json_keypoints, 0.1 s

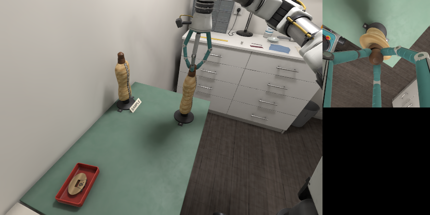R 416 -403 281, 0 0 -100, -1 -100 0, 21, tips 0 -17 198, 14 7 199, -14 10 199. Base. Camera 376 253 604, 18 -74 -65, -96 -28 5
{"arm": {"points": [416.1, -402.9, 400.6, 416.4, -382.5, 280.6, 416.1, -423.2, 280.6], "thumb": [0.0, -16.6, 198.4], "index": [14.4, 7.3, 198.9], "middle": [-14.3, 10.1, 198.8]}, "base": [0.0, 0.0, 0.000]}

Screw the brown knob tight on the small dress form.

{"arm": {"points": [415.8, -402.6, 401.2, 423.4, -391.9, 281.3, 408.1, -413.0, 281.2], "thumb": [0.0, 5.6, 190.3], "index": [-14.3, -7.3, 186.7], "middle": [10.9, -9.4, 186.2]}}
